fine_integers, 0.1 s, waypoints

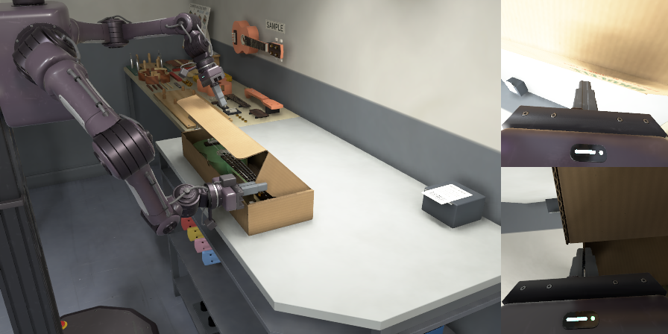R 535 -297 136, 100 2 -2, -2 100 0, 2. L 588 161 236, 29 -32 -90, -4 94 -34, 0. Base. Camera 112 -1291 683, 33 85 -41, 93 -38 -2
53495,-29746,13649,-158,15923,190,230,58838,16120,23567,-1241,28117,-4873,0,0,0,0

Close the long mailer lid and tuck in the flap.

53466,-29596,13296,-260,16134,157,0,59576,13151,22482,-1189,28331,-4869,4,5,37,-4
